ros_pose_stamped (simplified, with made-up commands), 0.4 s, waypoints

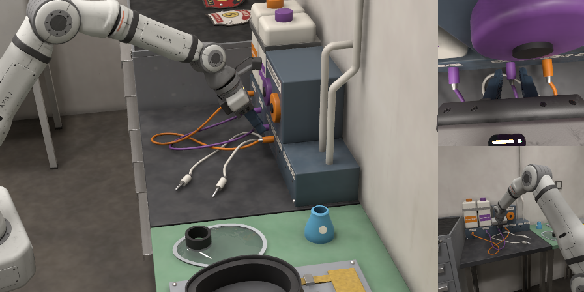R 762 -64 859, 50 -17 -85, -31 -95 1, 28. Base. Camera 9 -1464 1677, 37 80 -48, 90 -44 -4
pose: {position: {x: 0.7623, y: -0.0645, z: 0.8591}, orientation: {x: 0.949, y: -0.149, z: 0.273, w: 0.046}}
gripper: {position: 0.0283}
base: {forward: 0.0000, left: 0.0000, turn_left: 0.000}

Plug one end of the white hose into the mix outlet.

pose: {position: {x: 0.7336, y: -0.0732, z: 0.8873}, orientation: {x: 0.930, y: -0.248, z: 0.262, w: 0.070}}
gripper: {position: 0.0333}
